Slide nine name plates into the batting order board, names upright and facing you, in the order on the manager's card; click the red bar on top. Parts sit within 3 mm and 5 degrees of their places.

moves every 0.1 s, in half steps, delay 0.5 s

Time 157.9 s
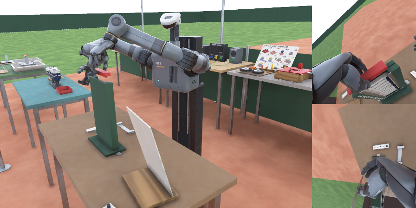C520 R396573568475502403501600502036t517520624i526572625m506573625r487541567e418543699 L433557527500600500581500559025t517475624i525433625m506433625r487458557e534550537

hold
L501504504t502481494i499511497m500509496
L499510508500502500500t504465486i498519494m500516493r500500501
L500514510t507450473i498528489m500525488
L501514508498502500500t507449471i498529488m500525487
L501514504m500526486r500499500
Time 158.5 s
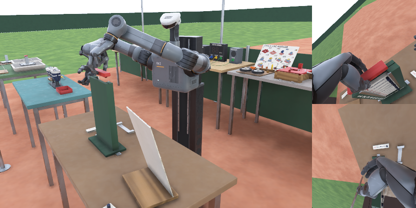C520 R396573568475502403501600502036t517520624i526572625m506573625r487541567e418543699 L433557527500600500581500559025t517475624i525433625m506433625r487458557e534550537

L500516502t509450471
L500514502e508502497
L500514500
L500512500
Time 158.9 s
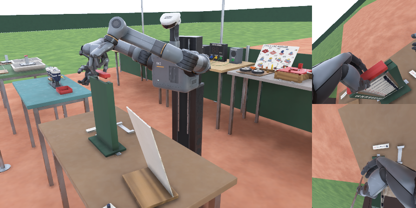C520 R396573568475502403501600502036t517520624i526572625m506573625r487541567e418543699 L432559529500600500582500558023t516473623i525434625m506433624r487458557e535552536

L502514500
L502518498502500500500
L500526498
L500532498
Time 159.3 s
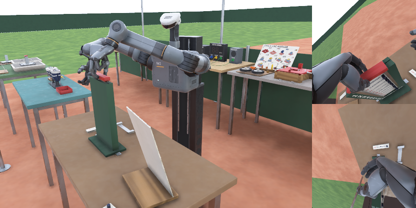C520 R396573568475502403501600502036t517520624i526572625m506573625r487541567e418543699 L432562529500600499582500558023t515473623i525434625m506433624r486457557e536553536

L500538498
L500542498
L498542498
hold
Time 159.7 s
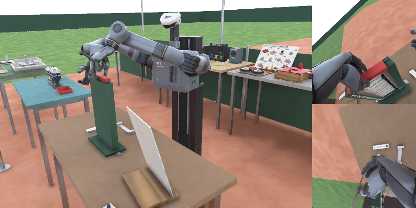C520 R396573569475502403501600502036t517520624i526572625m506573625r487541567e418543699 L432563529499600499582501558023t516473623i525434625m506433624r486457557e537554535

hold
hold
L499532496
L499522496
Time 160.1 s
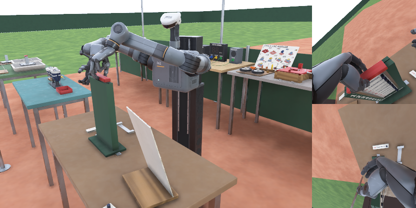C520 R397572569475502403501600502036t517520624i526572625m506573625r487541567e418543699 L432564529498600499582503558023t515472623i525433625m506433624r486457557e537555535

L500514498
L500506498
L500502498
L500498498
hold
L500496498
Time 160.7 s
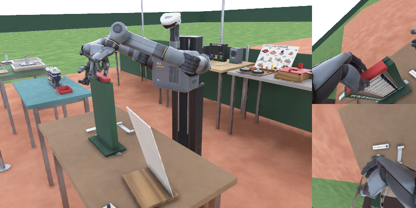C520 R396573569475502403501600502036t517520624i526572625m506573625r487541567e418543699 L432564529499600499582501558023t516472623i525433625m506433624r486457557e537554535

hold
hold
hold
hold
hold
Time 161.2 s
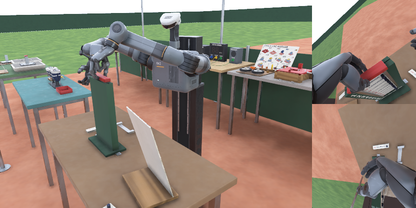C520 R396573568475502403501600502036t517520624i526572625m506573625r487541567e418543699 L432563529500600500582500558023t516473623i525434625m506433624r486457557e536554535

L500498498t504471490i499515496m500514495
L500500498t499500500i500501500m500501500
Lt500501500i500499500m500499500
Lt500501500i500498500m500499500
L502500500t500500499m500498499
L502498500t500501499i500497500m500497500
L502490500t501508500i501493500m500491500r500501503
L500484500t501511500i501491500m500490501r500501505
L500478500t501507500i501494499m500493500r500501505
L500474500t500502500m500499500r500501505
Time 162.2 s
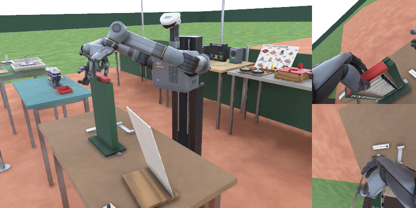C520 R396573568475502403501600502036t517520624i526572625m506573625r487541567e418543699 L432563529500600500582500558028t516476624i525432625m506431625r486457557e536554535

L500468502r500501504
L500464502t500502500i500497500m500499500r500501504
L498462500504500501500t500508500i501491500m500492500
L498454498507498503500t500511500i501489500m500489500
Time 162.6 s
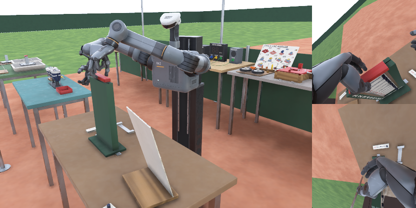C520 R396573568475502403501600502036t517520624i526572625m506573625r487541567e418543699 L432562529500600500582500558041t516482623i526425625m506424625r487458560e536553536

L498436498511496504500e487464518
L498416500511498504500e481450530
L500412500502500502500
R500500502 L502420500491502497500
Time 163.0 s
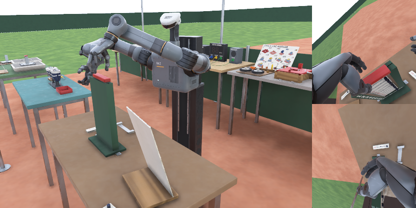C520 R396573568475502403501600502036t517520624i526572625m506573625r487541567e418543699 L432555529500600500582500558046t517485623i526422624m506422625r487459565e534550537

L502442502487502496500
L502464502489502498500
L502484498
L500496498498500498500
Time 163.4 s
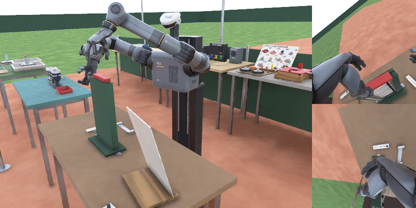C520 R396573568475502403501600502036t517520624i526572625m506573625r487541567e418543699 L432541529497600507581498559067t516495623i527412624m506412625r487459567e531542542

hold
hold
hold
hold
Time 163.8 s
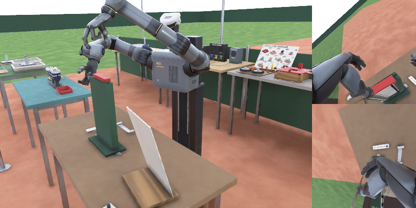C520 R396573568475502403501600502036t517520624i526572625m506573625r487541567e418543699 L432527529499600501582500558068t516496623i527412624m506411625r487459567e526534549

hold
hold
hold
hold
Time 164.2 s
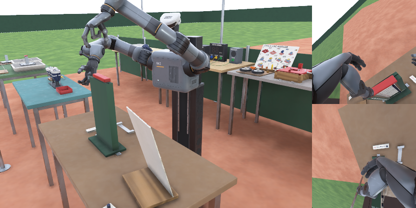C520 R396573568475502403501600502036t517520624i526572625m506573625r487541567e418543699 L432527529500600500582500558068t516496623i527412624m506411625r487459567e526533550

hold
hold
hold
hold
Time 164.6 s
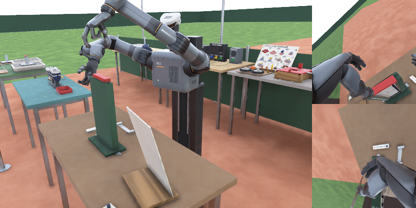C520 R396573568475502403501600502036t517520624i526572625m506573625r487541567e418543699 L432527529500600500582500558068t516496623i527412624m506411625r487459567e526533550

hold
hold
hold
hold
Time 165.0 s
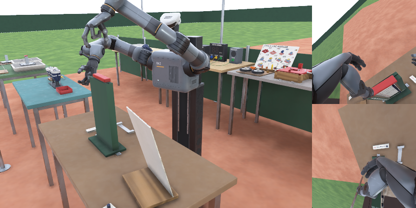C520 R396573568475502403501600502036t517520624i526572625m506573625r487541567e418543699 L432527529500600500582500558068t516496623i527412624m506411625r487459567e526533550

hold
hold
hold
hold
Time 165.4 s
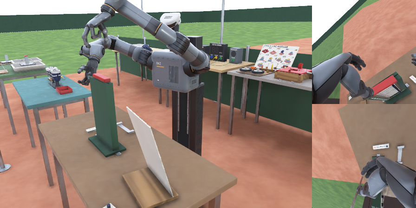C520 R396573568475502403501600502036t517520624i526572625m506573625r487541567e418543699 L432527529500600500582500558068t516496623i527412624m506411625r487459567e526533550

done
